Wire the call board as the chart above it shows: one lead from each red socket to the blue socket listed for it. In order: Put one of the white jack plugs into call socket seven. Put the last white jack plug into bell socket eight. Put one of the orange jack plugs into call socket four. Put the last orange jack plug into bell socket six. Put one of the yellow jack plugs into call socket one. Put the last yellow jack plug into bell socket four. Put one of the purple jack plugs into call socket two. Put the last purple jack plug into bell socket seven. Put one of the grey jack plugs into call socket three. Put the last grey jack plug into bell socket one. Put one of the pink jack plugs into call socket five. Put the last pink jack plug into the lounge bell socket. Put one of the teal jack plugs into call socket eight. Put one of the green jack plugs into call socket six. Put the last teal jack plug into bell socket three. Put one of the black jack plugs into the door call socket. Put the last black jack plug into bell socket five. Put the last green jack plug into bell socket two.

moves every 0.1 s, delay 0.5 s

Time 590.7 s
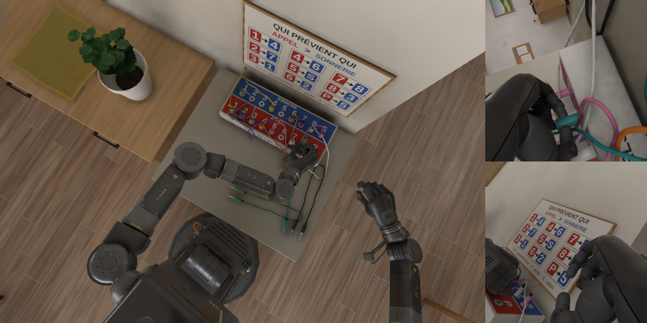C581 R588714264465560572473420554011t517529606i518565608m506543574r490541566l479539560e586673154 L553744305496541591400501495000t517464605i518443607m506457567r490460560l479460554e458702282

hold
L498504500m500499499r499498499l500499499
L499499500r499499500
L499499500t504483491i504517489m500500502r500500501l500500501
Lt502496499i501503497m500501506r500502506l500501503
Lt501505501i499493500m500501510l501502507
Lt501507502i499492500l500502504
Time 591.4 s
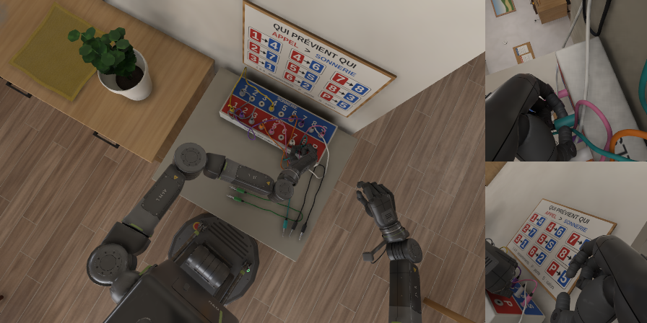C581 R588714264465560572473420554011t517529606i518565608m506543574r490541566l479539560e586673154 L552744305496541591400501495000t515464605i518443607m506456563r490459556l478459551e458702281

Lt501507502i499492500m500500505r500500502l500501502
Lt501505501i500497501r500500502l500500502
Lr500500502
L498498500t501502499i500501500m500500501r500500502
L498495496r500500502l501500501
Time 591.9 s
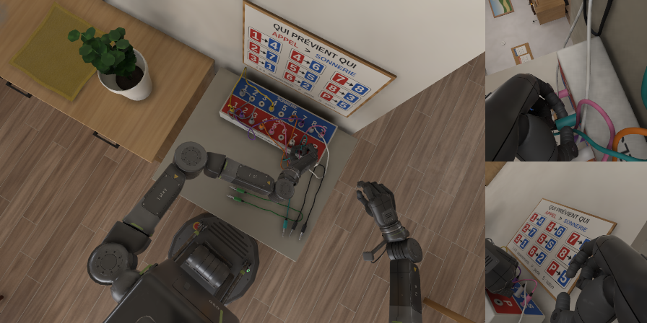C581 R588714264465560572473420554011t517529606i518565608m506543574r490541566l479539560e586673154 L553744305495541591400500495003t517466606i518441607m506456569r490459561l478459554e458701282

L499491490r500500502
L500487485t501500500
L500485483t500498500l500501501
L499486486
L499489489t499498500
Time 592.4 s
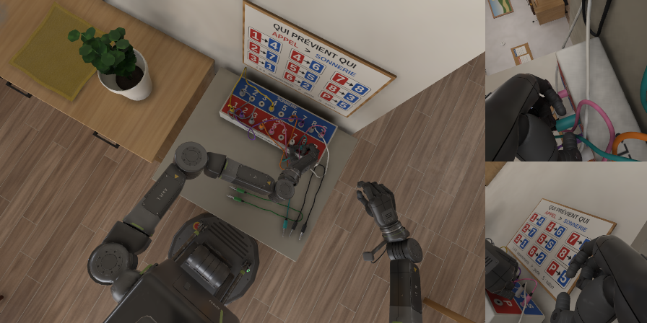C581 R588714264465560572473420554011t517529606i518565608m506543574r490541566l479539560e586673154 L553744305495541591400500495013t517473607i518434608m506456574r490460564l478460558e458701282

L499494494
hold
hold
L497491492
L495483483499502500500e501491503
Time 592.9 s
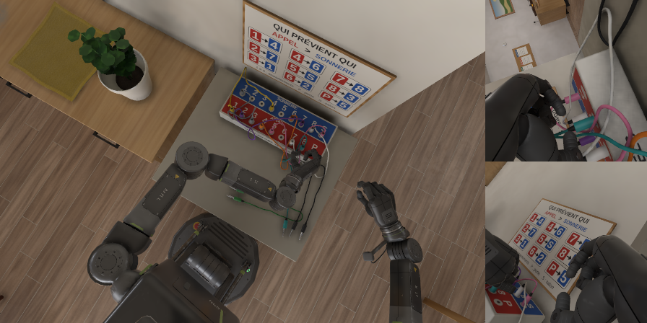C581 R588714264465560572473420554011t517529606i518565608m506543574r490541566l479539560e586673154 L553739298495541591400500495013t518473606i518434608m506456574r490460566l479461559e459700281

L491482480494507500500e491488510
L487485482489512500500
L484487485486516501500
L482491486485518502500
L482493486484518504500
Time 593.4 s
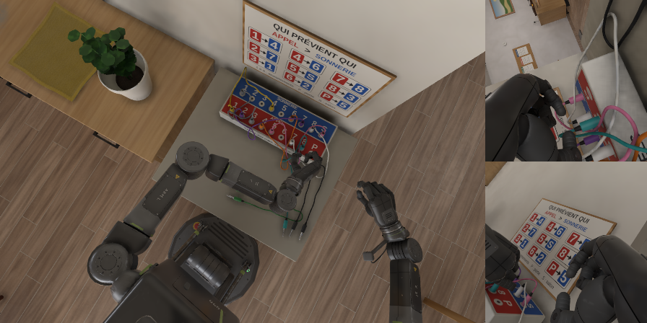C581 R588714264465560572473420554011t517529606i518565608m506543574r490541566l479539560e586673154 L553736295495541591400500495011t517472606i518434608m506456574r490460566l478461560e460699281

L482495487484518505500
L482496487485519505500
L480498488485519506500e470481510
L480499489485519508500
L481501490485518509500
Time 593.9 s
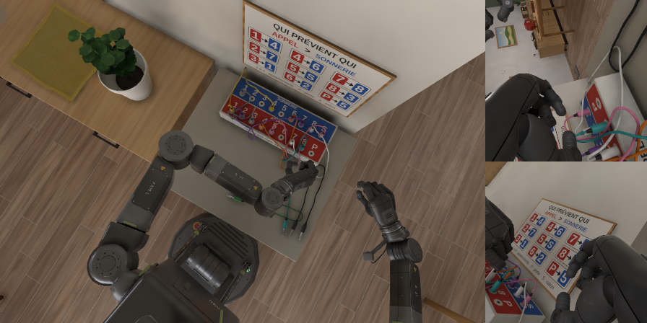C581 R588714264465560572473420554011t517529606i518565608m506543574r490541566l479539560e586673154 L547729285515558580402500518011t517472606i518434608m506456574r490460566l478461560e448693289

L481503491486518510500
L482503491487518510500
L482504491488519511500
L482505491489519512500
L482506491489519513500
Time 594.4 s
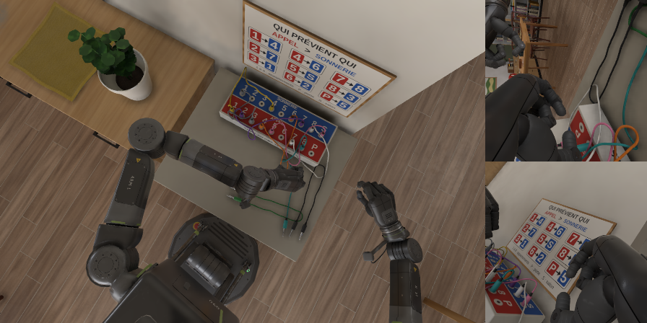C581 R588714264465560572473420554011t517529606i518565608m506543574r490541566l479539560e586673154 L538729277530579553414499551011t517472606i518434608m506456574r490460566l478461560e432684295

L482507491490519514500
L483508491491519514500
L484509491493518514500
L484510491494518515500
L485511492495519515500
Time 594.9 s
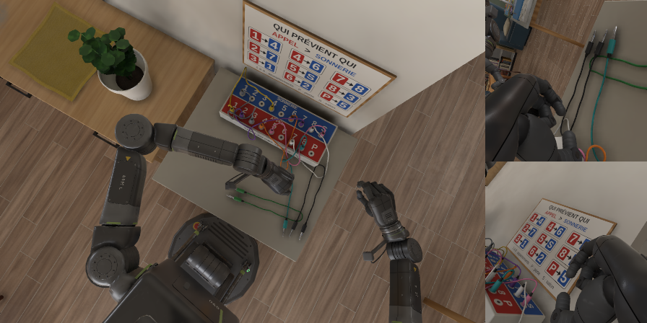C581 R588714264465560572473420554011t517529606i518565608m506543574r490541566l479539560e586673154 L529732271527594523436499577011t517472606i518434608m506456574r490460566l478461560e427680296

L485512493496519516500
L485513493497518516500e532503490
L486515493499518516500e533502488
L487516494500518516500e533503486
L488517495501518516500
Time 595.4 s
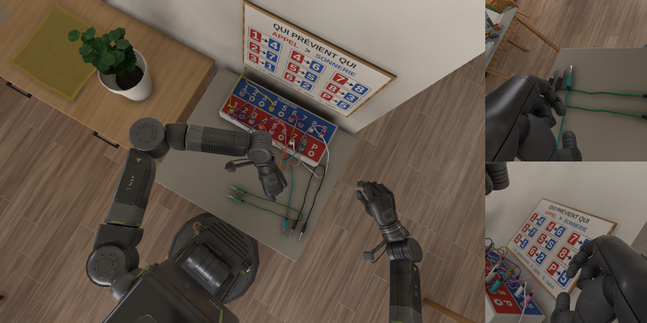C581 R588714264465560572473420554011t517529606i518565608m506543574r490541566l479539560e586673154 L519737265505600502466500594011t517472606i518434608m506456574r490460566l478461560e436685294

L489517495502518515500
L491517496502517514500
L493515498503514512500
L494512499503511509500
L496509499503509507500
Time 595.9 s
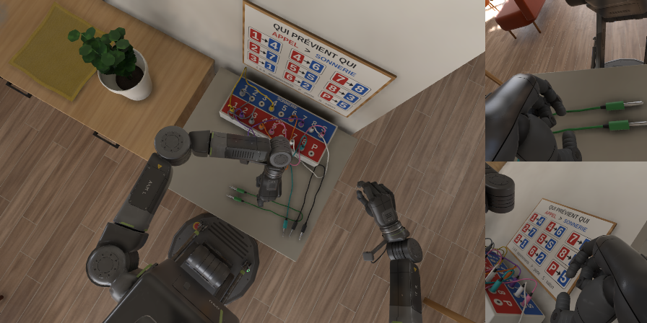C581 R588714264465560572473420554011t517529606i518565608m506543574r490541566l479539560e586673154 L511745262476597500501500600011t517472606i518434608m506456574r490460566l478461560e451687289

L497505499
hold
hold
L499499500500500500500
hold
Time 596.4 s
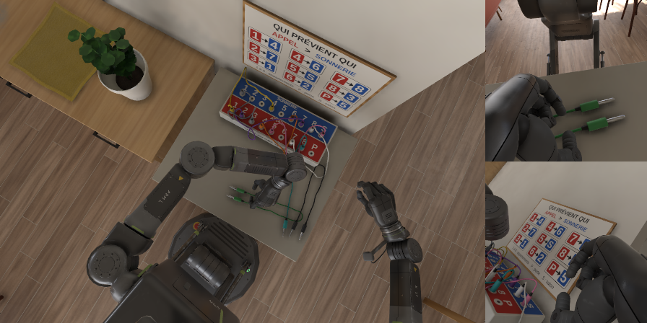C581 R588714264465560572473420554011t517529606i518565608m506543574r490541566l479539560e586673154 L507753260455588513528500596011t517472606i518434608m506456574r490460566l478461560e465691280

hold
L492502501
L484505503500501500500
L480509506
L480511506500501500500e487502509
